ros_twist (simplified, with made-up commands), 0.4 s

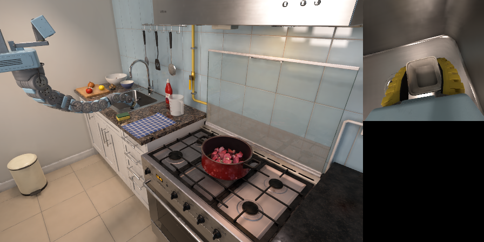R 898 150 796, 65 2 -76, 4 -100 0, 60. Base. Camera 29 -1531 1621, 56 69 -45, 77 -64 -3

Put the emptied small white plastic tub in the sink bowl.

twist: {linear: {x: 0.046, y: 0.001, z: -0.079}, angular: {x: 0.00, y: 0.01, z: 0.02}}
gripper: {position: 0.056}
cmd_vel: {linear: {x: 0.000, y: 0.000}, angular: {z: 0.000}}
